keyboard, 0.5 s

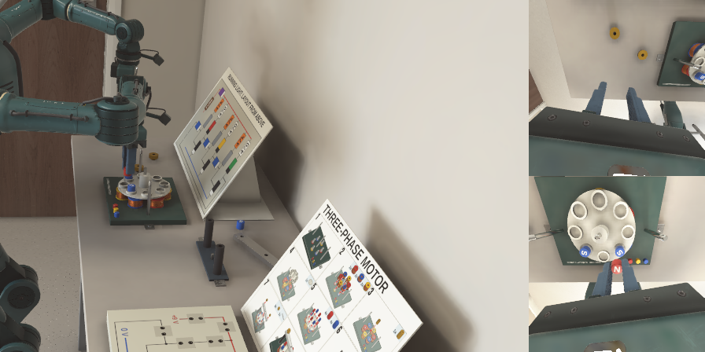R -242 781 1712, 1 100 0, 47 -1 -88, 18. L -303 719 2009, 0 100 1, 6 1 -100, 37. Base. Camera 896, 5 41 91, 99 -13 0

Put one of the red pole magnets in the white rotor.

R> a10 f29 w24 q1 x18
